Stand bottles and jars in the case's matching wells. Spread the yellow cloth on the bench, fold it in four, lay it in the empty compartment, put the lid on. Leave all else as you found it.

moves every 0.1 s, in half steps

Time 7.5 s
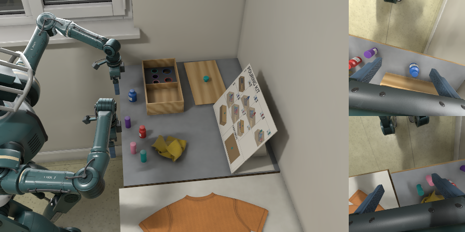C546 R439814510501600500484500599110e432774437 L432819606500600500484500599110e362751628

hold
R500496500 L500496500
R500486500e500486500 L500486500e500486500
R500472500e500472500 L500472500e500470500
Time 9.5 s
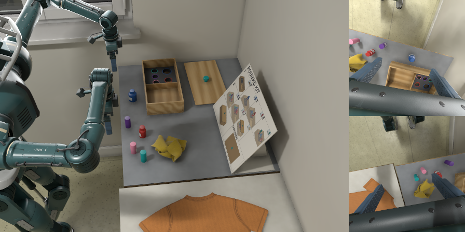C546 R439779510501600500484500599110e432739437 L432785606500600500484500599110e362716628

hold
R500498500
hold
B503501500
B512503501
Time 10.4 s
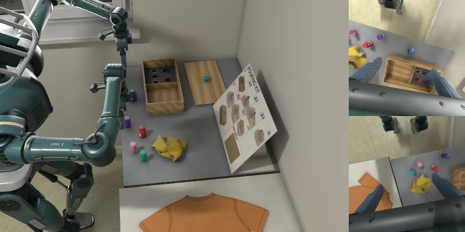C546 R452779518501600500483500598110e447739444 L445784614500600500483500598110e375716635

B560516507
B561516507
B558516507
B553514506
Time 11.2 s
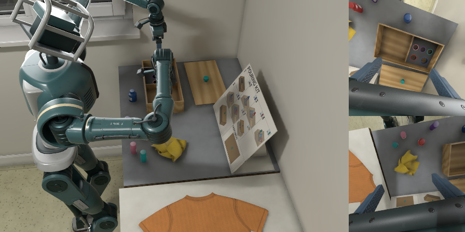C546 R491780540501600500479500598110e487739466 L480785635500600499480501598110e409716654

hold
hold
hold
hold
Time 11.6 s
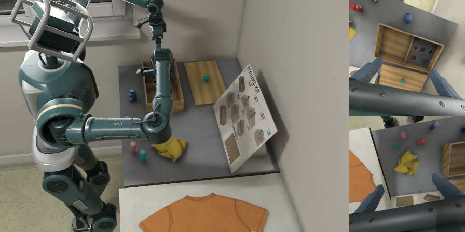C546 R490779539501600500479500598110e486739465 L479784635500600500480500598110e408716653

hold
hold
hold
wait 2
L498498502
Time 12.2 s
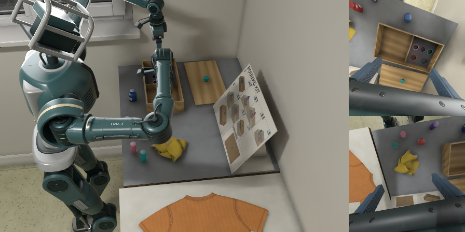C546 R490779539501600500479500598110e487739466 L480785635500600500480500598110e408716654

L495498509502500500500
L490496518
L484494527504500501500
L479492535504500501500
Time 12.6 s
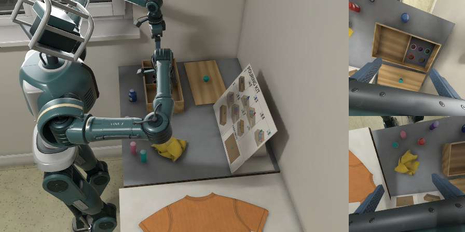C546 R490779539501600500479500598110e487739466 L478784637500600501480499598110e406717655

L473490540506500501500e469500508
L468490545506500501500e465502509
L463490550506500501500e459504510
L457492553506500503500e455512512
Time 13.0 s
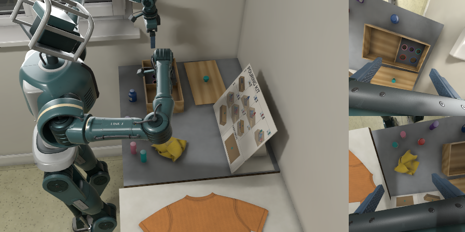C546 R490779539501600500479500598110e487739466 L471782647500600505480495598110e398717657

L451494553e453516513
L449498552505500505500e451520513
L444504550503502506500e451526513
L444508546503504508500e451534513
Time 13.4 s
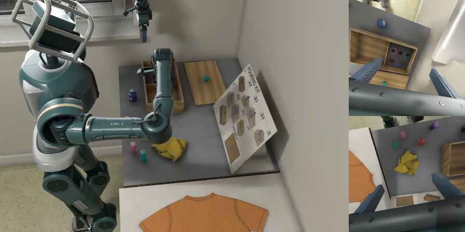C546 R490779539501600500479500598110e487739466 L462781657497600508480491598110e388722660

L445514538501506506500e455542512
L448518532499506506500e455544510
L453522523497506505500e463548509
L463526513495506505500
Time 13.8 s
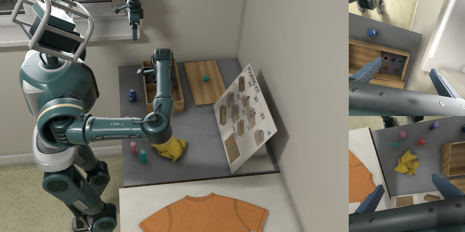C546 R490779539501600500479500598110e487739466 L449785665494600507485492599110e378732662

L476528503490504501500
L489526495488502498500e485560506
L504524487485498494500e495554505
L517520479485494492500e503554504
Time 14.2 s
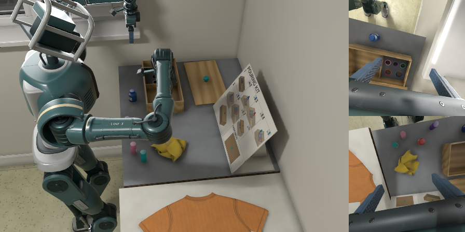C546 R490779539501600500479500598110e487739466 L447790665495600500487499599110e375745663

L530516471482492488500e513556504
L542510466480490487500e523552503
L551502462480490487500e533544501
L556496456480492489500e540540500
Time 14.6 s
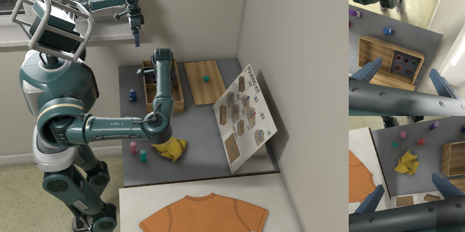C546 R490779539501600500479500598110e487739466 L455793658505599485481516597110e380756664

L560494451481494491500e546530500
L559490447483498492500e550528497
L559486445485500494500e556520496
L556486442488502498500e560510496
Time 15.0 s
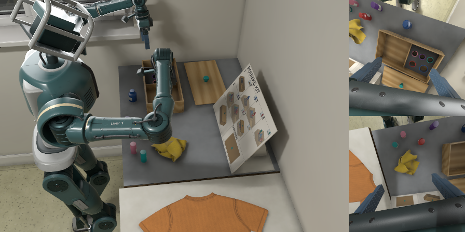C546 R490779539501600500479500598110e487739466 L468791647510596473481529594110e391762663

L554484440492504499500e562504493
L550482440496506501500e563496491
L546482441501506504500e563488489
L541480444503506506500e565482487
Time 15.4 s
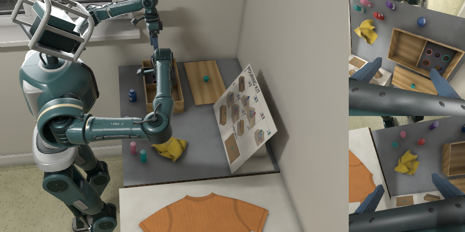C546 R490779539501600500479500598110e487739466 L479787634508595469484532593110e404761662

L537476446505508505500e561476485
L534476453508506503500e553468487
L530474457510506503500e550462485
L525472462513504504500e546462483
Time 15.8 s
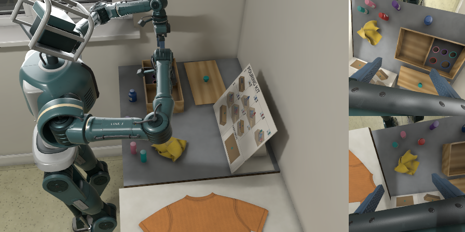C546 R490779539501600500479500598110e487739466 L486782624503597475487526596110e416755659

L522472467515504504500e544458484
Re500500500 L518474473514502502500e536458483
L515474478514502502500e528458484
L514474482514500502500e524464484
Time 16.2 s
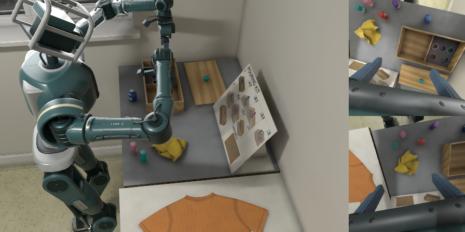C546 R490779539501600500479500598110e487739466 L489777618501599484488516598110e424746655

L512474484514500500500e520464485
L510478488512500500500e518466485
L509480491510498501500e516470486
L507484495510498501500e510474488
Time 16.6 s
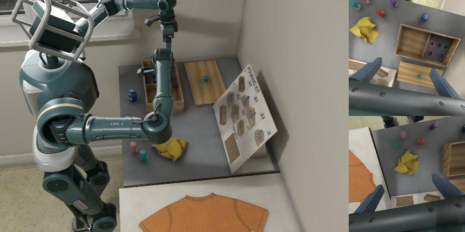C546 R490779539501600500479500598110e487739466 L492771615500600495488505599110e428739652

L503486495508500499500e509480491
L504488497506500499500e505484493
L502494498504498499500e503488495
L502498500
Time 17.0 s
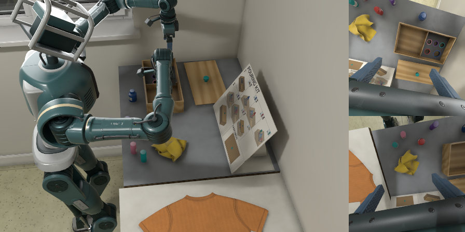C546 R490779539501600500479500598110e487739466 L493769614500600500487500599110e430735650

hold
hold
hold
R505500493 L490512501500500500489
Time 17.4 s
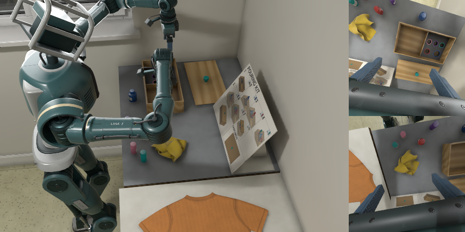C546 R490779539501600500479500598110e487739466 L493769614500600500487500599110e430735650

R514500484 L480528503500500500477
R524500470 L465550507
R533500459 L451568509500500500478
R539500450 L443580510
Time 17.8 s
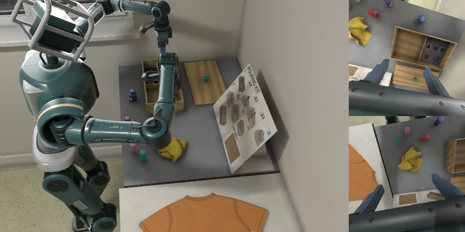C546 R496779532501600500479500598110e486739460 L484781616500600500487500599076e423740655

R541500448 L441584510500500500485
R541500448 L439588511
R541500450 L439588511500498502487
R541500450 L439586511e444520518
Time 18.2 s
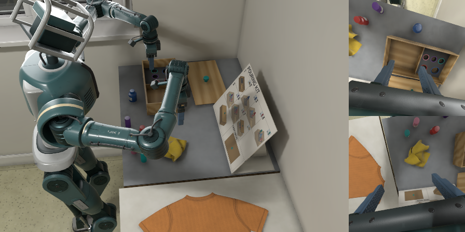C546 R505779521501600500479500598110e484741452 L472799618500600500486500599054e411748661

R543500447 L439586511500500500488
R543502447 L439586511500500500500
R541500448 L439586511
R541500450 L445582510
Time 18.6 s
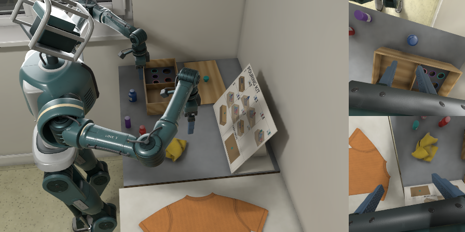C546 R513779510501600500479500598110e482742445 L459818621500600500485500599044e400752663

R540500452 L453580509
R531500459 L463574507
R522500471 L469566506
R512500484 L478550503
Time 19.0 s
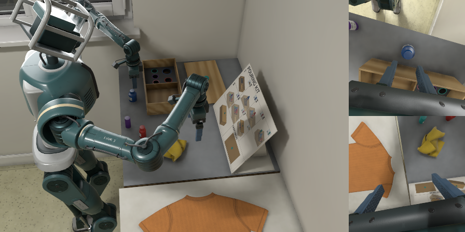C546 R519779503501600500479500598110e480742441 L452833622500600500485500599044e394755664

R505502495 L486534502
L494516501
hold
hold
L498508500
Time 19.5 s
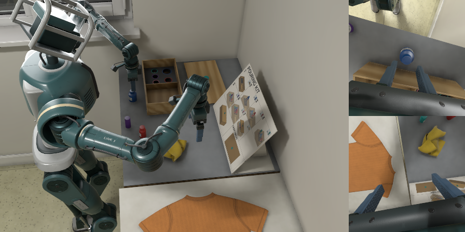C546 R520779503501600500479500598110e480742441 L451836622500600500485500599044e393756664

L496520499
L495532497
L495538497
L498534498
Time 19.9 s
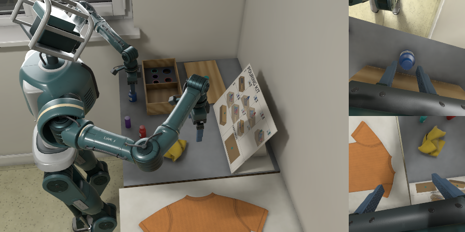C546 R520779503501600500479500598110e480742441 L450842621500600500485500599044e394758664

L498526500
hold
L500504500
hold
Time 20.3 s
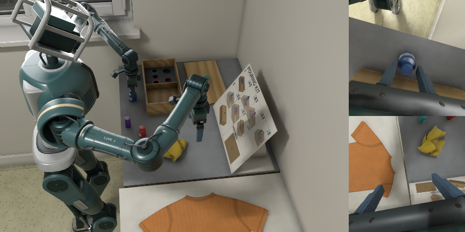C546 R520779503501600500479500598110e480742441 L450845621500600500485500599044e395759663

L500500500500500500460
L500500500500500500460
L500500500500500500460
hold
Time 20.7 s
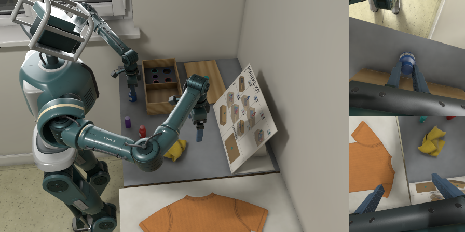C546 R520779503501600500479500598110e480742441 L450845621500600500485500599024e395759663

hold
hold
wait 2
L500486500
L500466500
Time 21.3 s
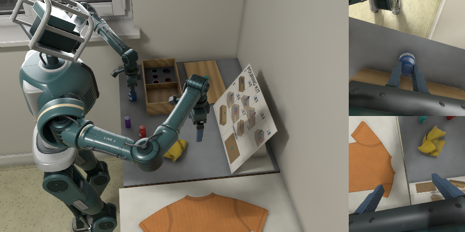C546 R520779503501600500479500598110e480742441 L450843621500600500485500599023e395759664

L502436500
L504412499
L509408507
L517418522
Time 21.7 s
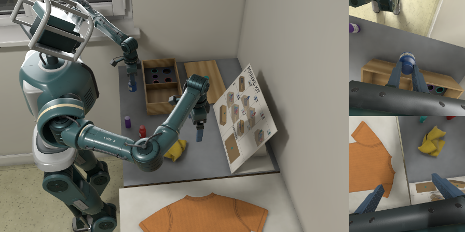C546 R520779503501600500479500598110e480742441 L451826623500600500485500599023e391755664

L536444543e502480502
L555468561
R500500500 L569486575
L572496583502500500500
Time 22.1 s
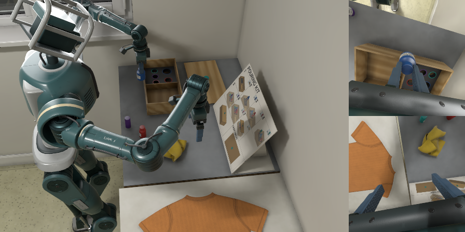C546 R520779503501600500479500598110e480742441 L463819636499600500485500599023e393752664

L575500586
L575502586
L575500586
L575500586
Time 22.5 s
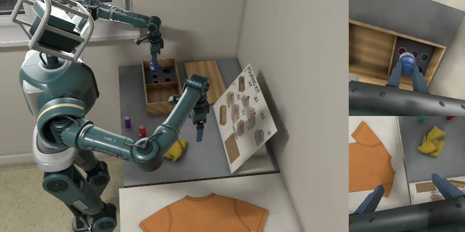C546 R520779503501600500479500598110e480742441 L478819654499600500485500599023e403753663

L572504583
L565510576e564504479
L551526560e555506478
L536544541
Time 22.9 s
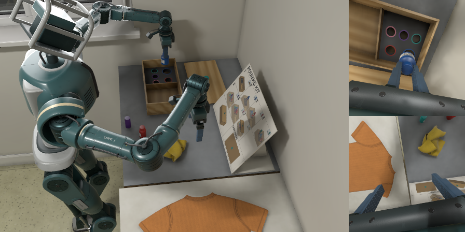C546 R520779503501600500479500598110e480742441 L491823668500600499485501599023e416754659

L517564522
L507568509
L500556502
L500536500
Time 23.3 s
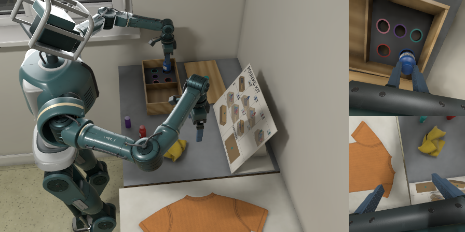C546 R520779503501600500479500598110e480742441 L492835670500600500485500599023e421760656

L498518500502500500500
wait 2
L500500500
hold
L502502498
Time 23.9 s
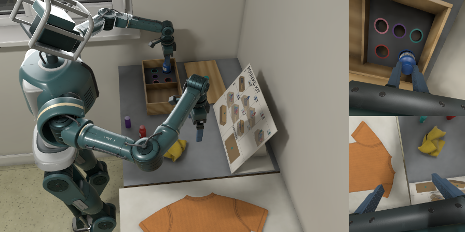C546 R520779503501600500479500598110e480742441 L492837670500600501485499599023e421761655

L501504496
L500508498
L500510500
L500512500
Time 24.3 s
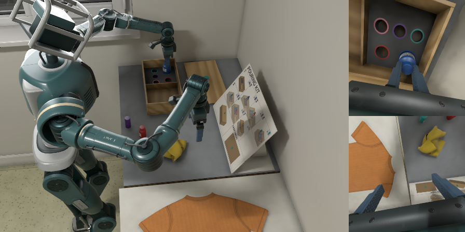C546 R520779503501600500479500598110e480742441 L492838670500600501485499599023e421762655

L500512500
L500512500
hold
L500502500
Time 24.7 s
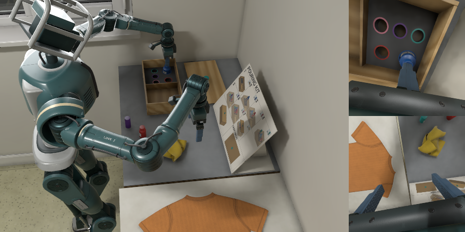C546 R520779502501600500479500598110e480742441 L493839669500600501485499599000e422762655

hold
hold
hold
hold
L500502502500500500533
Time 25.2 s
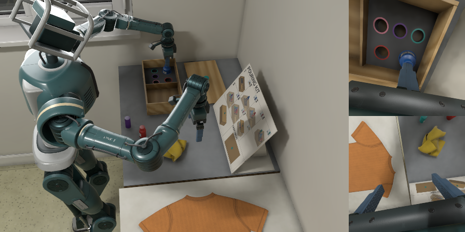C546 R520779503501600500479500598110e480742441 L493839669500600501485499599000e422762655

hold
hold
hold
hold
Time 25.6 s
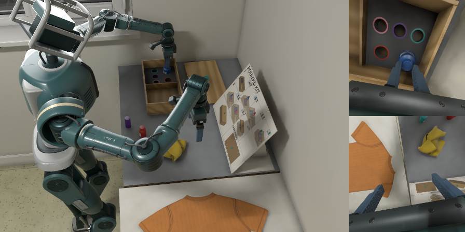C546 R520779503501600500479500598110e480742441 L493840670500600500485499599030e422762655

L500500500
hold
L500488498
L499478496
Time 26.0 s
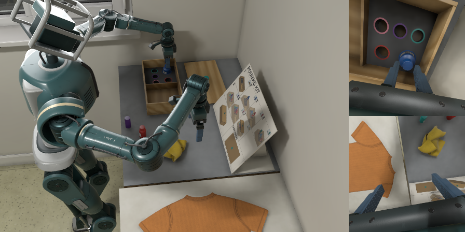C546 R520779503501600500479500598110e480742441 L492838669500600501485499599033e422762655

L495468478
L490466457500500500503
L484474430500498500500
L477488408498498500500
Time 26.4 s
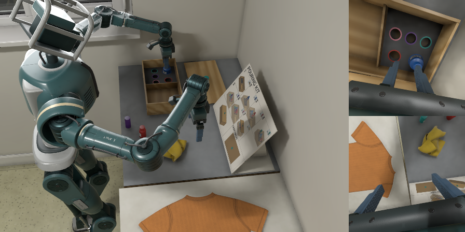C546 R520779503501600500479500598110e480742441 L490832658500600501485499599036e417759658

L473496395
L473500391498498500500e487492506
L472502389
L473502391498498500503
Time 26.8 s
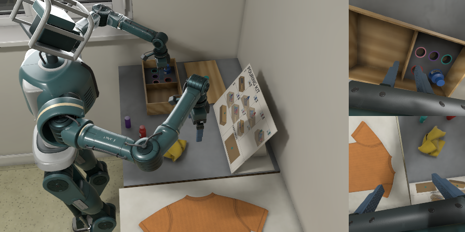C546 R520779503501600500479500598110e480742441 L484832636500600501484499599036e414758659

L473502391
L473500391
L472500389498498500500
L473500391498498500503e534508483
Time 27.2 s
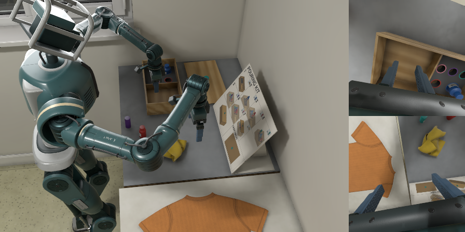C546 R520779503501600500479500598110e480742441 L478832612501600500482500598042e418760657

L473500391e543504478
L473500391500498502500
L473502391
L473502391498498500500
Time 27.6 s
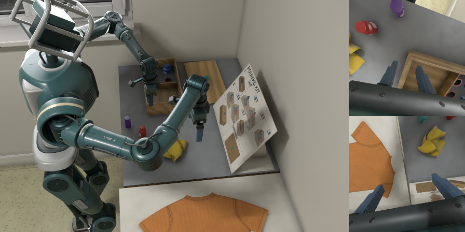C546 R520779503501600500479500598110e480742441 L473832592500600501481499598042e428762651

L473500391
L473500393498498500503
L476508400e558520439
L478516412
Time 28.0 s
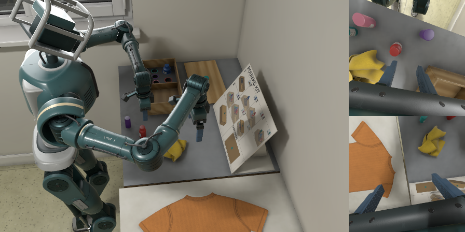C546 R520779503501600500479500598110e480742441 L467834568500600500480500598045e440767640

L483518438
L488516461
L496510482
hold
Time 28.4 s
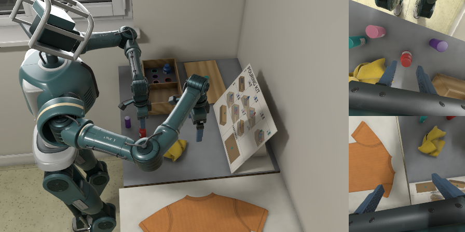C546 R520779503501600500479500598110e480742441 L465836560500600500480500598045e445771633

L500502500500500500500
L500500500
hold
L502506500
L504518499
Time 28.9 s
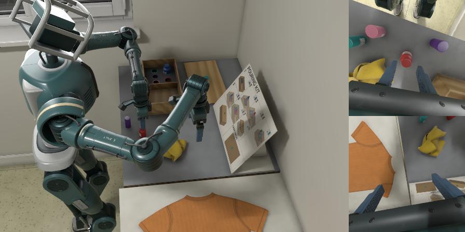C546 R520779503501600500479500598110e480742441 L465837560500600500480500598045e445771633

L502530500
L502536500
L502534500
L500526500
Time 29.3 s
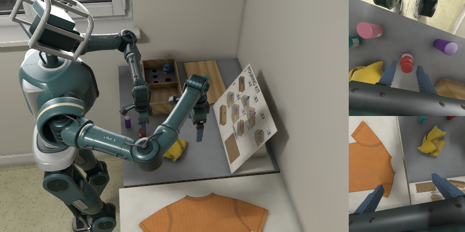C546 R520779503501600500479500598110e480742441 L465844560500600500480500598045e445775631

L500514500
hold
hold
L500498500500500500460
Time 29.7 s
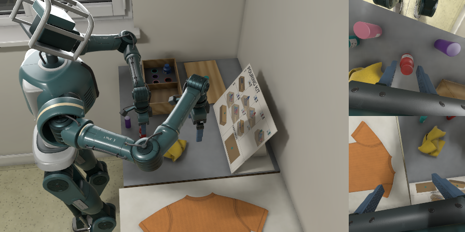C546 R520779503501600500479500598110e480742441 L465845560500600500480500598045e445776631

L500498500500500500460
L500500500500500500460
L500500500500500500467
hold
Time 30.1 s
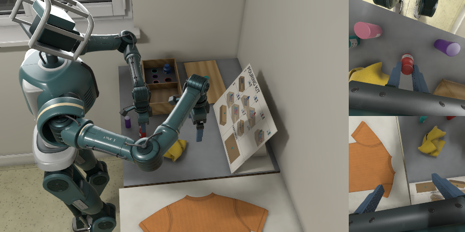C546 R520779503501600500479500598110e480742441 L465845560500600500480500598023e445775631

hold
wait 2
L500486500
L500470500
L502444500
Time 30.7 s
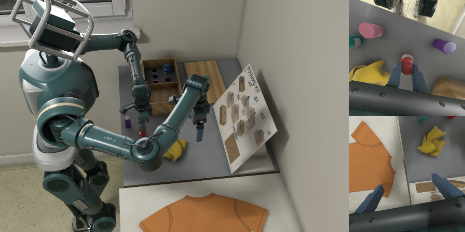C546 R520779503501600500479500598110e480742441 L465841560500600500480500598023e445774632

L500422502e509458509
L503412510e506450515
L507416521e497452523
L514438544e481460537
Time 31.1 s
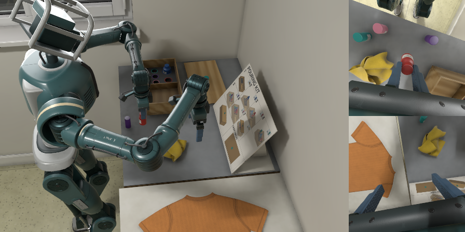C546 R520779503501600500479500598110e480742441 L466823563500600500480500598023e445765635

L522460568
L529482589
L532494600
L533500606
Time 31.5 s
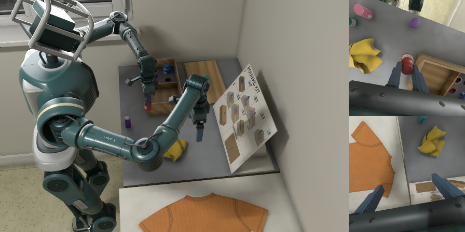C546 R520779503501600500479500598110e480742441 L472820582500600500480500598023e436760646

L533500606
L535500608
L533502608
L533502608e461484524
